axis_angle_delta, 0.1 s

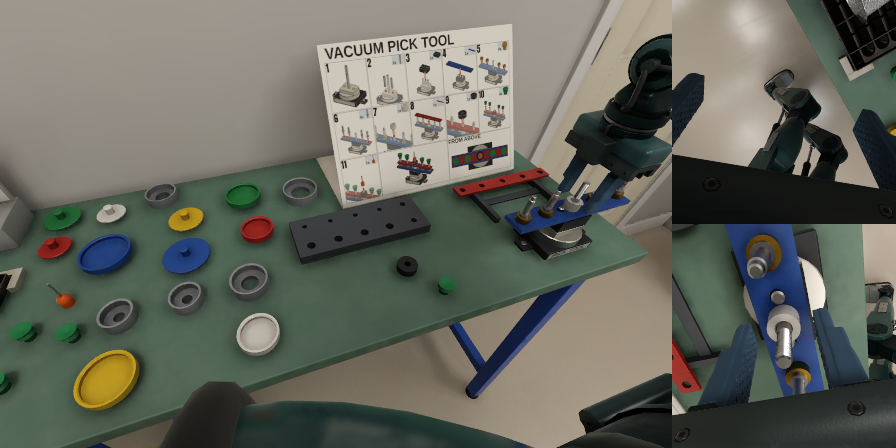R 377 -533 105, 1 0 -100, -100 0 -1, 42. L 252 479 217, 1 1 -100, 70 -71 0, 110. Base. Head -18 45. Camera 107 -25 453, 67 -22 -71, -31 -95 0

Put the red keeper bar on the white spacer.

right position: 0.6 0.0 3.3; rotation: 0.50 0.86 -0.09 0.1
base: 0.0 0.0 0.0
head: 0.1 0.0
